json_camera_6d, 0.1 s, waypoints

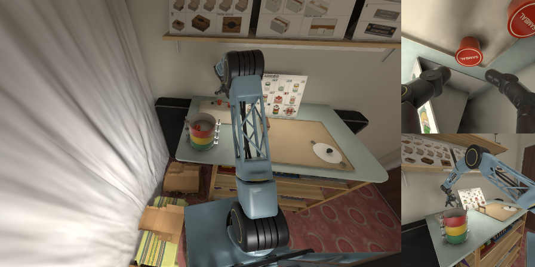R 245 -278 1081, 40 50 77, -36 -68 64, 48, tips 0 -37 176, 30 125 157, 0 35 178, -30 124 157. Base. Camera 697, 0 -67 -74
{"arm": {"position": [0.245, -0.278, 1.081], "rotation": [-0.844, 0.528, 0.092, -0.358, -0.684, 0.635], "gripper": 0.048, "thumb": [0.000, -0.037, 0.176], "index": [0.030, 0.125, 0.157], "middle": [0.000, 0.035, 0.178], "ring": [-0.030, 0.124, 0.157]}, "base": [0.000, 0.000, 0.000]}

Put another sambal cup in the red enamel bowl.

{"arm": {"position": [0.243, -0.265, 1.095], "rotation": [-0.844, 0.528, 0.092, -0.359, -0.685, 0.634], "gripper": 0.056, "thumb": [0.000, -0.041, 0.176], "index": [0.030, 0.125, 0.157], "middle": [0.000, 0.039, 0.178], "ring": [-0.030, 0.124, 0.157]}, "base": [0.000, 0.000, -0.001]}
